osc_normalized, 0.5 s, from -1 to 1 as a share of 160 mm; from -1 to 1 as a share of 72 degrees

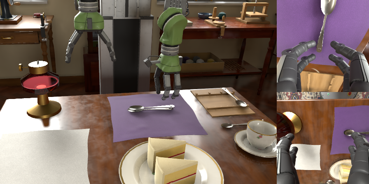R 401 -199 959, 0 0 -100, 0 100 0, 126, tips 18 -74 147, 18 74 147, -18 74 147, -18 -74 147. L 441 61 827, 0 -1 -100, -99 -13 0, 33, tips 18 24 147, 18 -24 147, -18 -26 146, -18 23 147. Base. Camera 1274 -226 1247, -88 20 -43, 20 98 3

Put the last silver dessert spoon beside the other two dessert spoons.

[-0.001, 0.002, 0.001, 0.000, 0.000, 0.000, -1.00, 0.000, 0.000, 0.000, 0.000, 0.000, 0.000, 0.000, 0.000, 0.000, 0.000, 0.000, 0.000, -0.060, 0.683, 0.001, 0.002, -0.003, 0.357, 0.28, 0.000, 0.007, 0.001, 0.000, -0.008, 0.001, 0.000, 0.007, 0.001, 0.000, 0.009, 0.001, 0.000, 0.000, 0.000]
